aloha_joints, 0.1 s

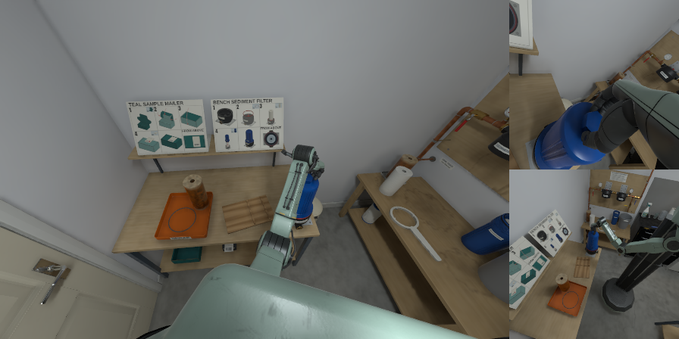R joints 98 38 85 -15 -89 23, -46 -695 380, 1 0 -100, -56 -83 0, 43, tips 22 26 148, 28 89 149, 5 89 149, -16 86 146. Torso joints 799. Base. Head -75 46. Camera 54 -77 1020, 18 -67 -72, -96 -27 0
[1.703, 0.661, 1.484, -0.263, -1.554, 0.394, 0.38, 0.022, 0.026, 0.148, 0.028, 0.089, 0.149, 0.005, 0.089, 0.149, -0.016, 0.086, 0.146, 0.799, 0.000, 0.000, 0.000, -1.301, 0.801]

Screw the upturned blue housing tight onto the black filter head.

[1.644, 0.712, 1.380, -0.477, -1.632, 0.725, 0.24, 0.021, 0.054, 0.141, 0.027, 0.077, 0.147, 0.006, 0.081, 0.147, -0.016, 0.086, 0.146, 0.799, 0.000, 0.000, 0.000, -1.298, 0.802]
